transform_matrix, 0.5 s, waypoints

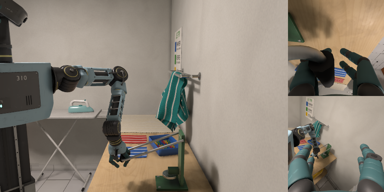R 330 -75 1557, 14 98 -15, 93 -8 35, 112, tips 19 -66 131, 19 66 131, -19 66 131, -19 -66 131. L 198 431 971, -17 35 -92, -70 -70 -14, 19, tips 19 17 131, 19 -18 131, -19 -19 131, -19 17 131. Camera 998 -209 1473, -70 70 -16, 71 71 0
right matrix: -0.328 0.935 0.138 0.330 0.192 -0.077 0.978 -0.075 0.925 0.347 -0.154 1.557; gripper: 0.112; thumb: 0.019 -0.066 0.131; index: 0.019 0.066 0.131; middle: -0.019 0.066 0.131; ring: -0.019 -0.066 0.131
left matrix: 0.698 -0.697 -0.166 0.198 -0.620 -0.704 0.348 0.431 -0.359 -0.140 -0.923 0.971; gripper: 0.019; thumb: 0.019 0.017 0.131; index: 0.019 -0.018 0.131; middle: -0.019 -0.019 0.131; ring: -0.019 0.017 0.131

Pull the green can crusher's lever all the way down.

right matrix: -0.330 0.934 0.137 0.329 0.189 -0.077 0.979 -0.077 0.925 0.349 -0.151 1.558
left matrix: 0.703 -0.698 -0.134 0.202 -0.616 -0.693 0.376 0.434 -0.355 -0.182 -0.917 0.959; gripper: 0.017; thumb: 0.019 0.017 0.132; index: 0.019 -0.016 0.131; middle: -0.019 -0.014 0.131; ring: -0.019 0.017 0.132
